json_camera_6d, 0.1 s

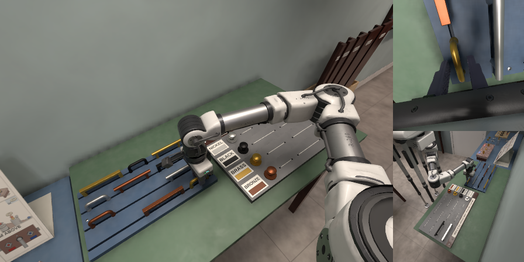R 7 156 638, 8 70 71, -54 -57 62, 30. Base. Camera 613, -8 -70 -71
{"arm": {"position": [0.007, 0.156, 0.638], "rotation": [-0.840, 0.433, -0.326, -0.536, -0.572, 0.620], "gripper": 0.030}, "base": [0.000, 0.000, 0.000]}

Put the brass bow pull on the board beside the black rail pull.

{"arm": {"position": [0.007, 0.155, 0.637], "rotation": [-0.840, 0.433, -0.327, -0.536, -0.573, 0.620], "gripper": 0.000}, "base": [0.000, 0.000, 0.000]}
